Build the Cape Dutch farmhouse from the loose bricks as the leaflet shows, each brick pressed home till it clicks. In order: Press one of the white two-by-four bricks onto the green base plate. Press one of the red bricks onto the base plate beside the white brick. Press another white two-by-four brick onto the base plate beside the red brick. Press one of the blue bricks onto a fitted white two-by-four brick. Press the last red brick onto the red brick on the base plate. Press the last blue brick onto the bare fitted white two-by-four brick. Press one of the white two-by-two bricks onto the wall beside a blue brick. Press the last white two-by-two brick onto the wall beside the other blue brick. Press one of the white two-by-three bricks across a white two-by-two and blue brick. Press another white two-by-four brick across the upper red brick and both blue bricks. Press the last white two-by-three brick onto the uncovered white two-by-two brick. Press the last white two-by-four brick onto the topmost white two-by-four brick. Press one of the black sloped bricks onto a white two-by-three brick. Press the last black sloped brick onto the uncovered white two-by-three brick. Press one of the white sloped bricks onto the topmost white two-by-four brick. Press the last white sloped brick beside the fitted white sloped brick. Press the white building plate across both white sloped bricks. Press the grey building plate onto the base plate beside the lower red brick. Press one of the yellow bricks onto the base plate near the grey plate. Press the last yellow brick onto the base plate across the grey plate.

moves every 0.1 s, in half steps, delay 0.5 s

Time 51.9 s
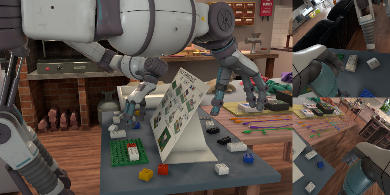C515 R559554422500600500591500541119t521486652i530630654m506630655e439493348 L486597517497600503553499585056t521481653i534404655m510404655e442546626

L522494614500442502500
L530496611498442502500
L553496598498440500500
L577498581500440500500
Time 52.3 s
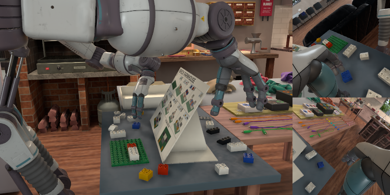C515 R559554422500600500591500541119t521486652i530630654m506630655e439493348 L489596541493600502513499599056t521481653i534404655m510404655e423543645

L599500552500440502500e514498496
L612504526498440502500e538508483
L618504509498442500500
L618506505500442498500
